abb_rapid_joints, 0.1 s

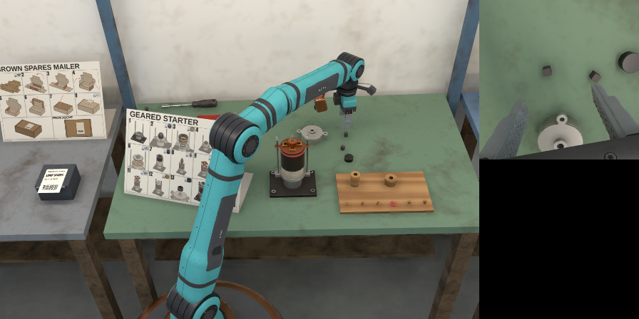R joints 63 21 80 0 80 -137, 427 -713 99, 0 0 -100, -96 27 0, 70. Base. Camera -961 81 1391, 71 -20 -68, -33 -94 -7
MoveAbsJ [62.8,20.6,79.7,0.0,79.8,-137.2], vmax, fine, tool0;
g_MoveTo 70.3;
Set_base [0.0,0.0,0.0];

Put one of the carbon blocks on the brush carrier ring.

MoveAbsJ [62.9,23.1,78.8,0.1,78.0,-137.6], vmax, fine, tool0;
Set_base [0.1,0.1,0.0];
